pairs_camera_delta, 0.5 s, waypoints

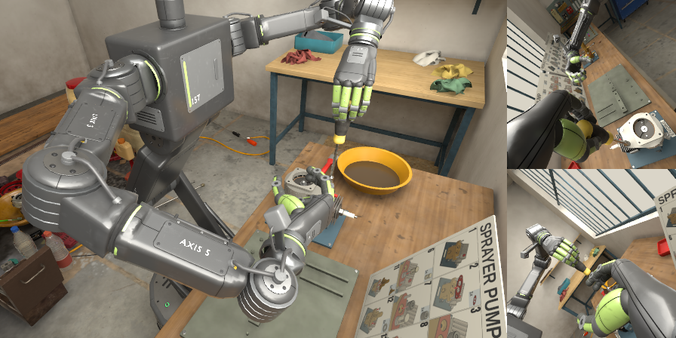R 75 17 581, -23 -58 79, 97 -15 17, 46, tips 15 16 124, 24 77 125, 6 77 126, -10 40 66, -21 39 60. L 191 -126 709, 1 80 60, 41 -55 73, 21, tips 12 -29 124, 18 -64 125, 4 -66 125, -13 -61 121, -28 -62 109. Base. Camera 1476, -2 -80 -60

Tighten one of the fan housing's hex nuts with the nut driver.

R: position x=-1 y=+0 z=+1 rotation rx=+0.0 ry=+0.1 rz=+0.0 grip=-1 thumb thumb_x=+1 thumb_y=+0 thumb_z=+0 index index_x=+0 index_y=+1 index_z=+0 ring ring_x=+0 ring_y=+0 ring_z=+0 little little_x=+0 little_y=+0 little_z=+0 | L: position x=+0 y=+0 z=-1 rotation rx=-0.5 ry=-3.7 rz=-2.8 grip=-15 thumb thumb_x=-1 thumb_y=-37 thumb_z=-17 index index_x=+2 index_y=+21 index_z=-8 middle middle_x=+1 middle_y=+17 middle_z=-8 ring ring_x=+1 ring_y=+6 ring_z=-2 little little_x=+0 little_y=-1 little_z=+0 | base forward=+0 left=+0 turn_left=+0.0
